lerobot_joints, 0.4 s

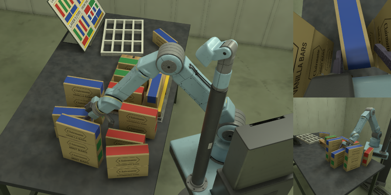R joints -59 38 5 106 -8 -10 7, 342 569 871, 26 65 -71, 93 -36 1, 72. Torso joints 438. Base. Camera -735 663 2072, 66 -24 -71, -31 -95 3
{"j1.pos": -58.6, "j2.pos": 37.9, "j3.pos": 5.2, "j4.pos": 106.3, "j5.pos": -8.4, "j6.pos": -10.1, "j7.pos": 6.6, "grip.pos": 100, "t1.pos": 438.2, "forward.pos": 0.0, "left.pos": 0.0, "turn_left.pos": 0.0}

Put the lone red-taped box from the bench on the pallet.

{"j1.pos": -60.5, "j2.pos": 28.9, "j3.pos": 5.0, "j4.pos": 108.0, "j5.pos": -10.9, "j6.pos": 7.7, "j7.pos": 4.2, "grip.pos": 100, "t1.pos": 438.1, "forward.pos": 0.0, "left.pos": 0.0, "turn_left.pos": 0.0}
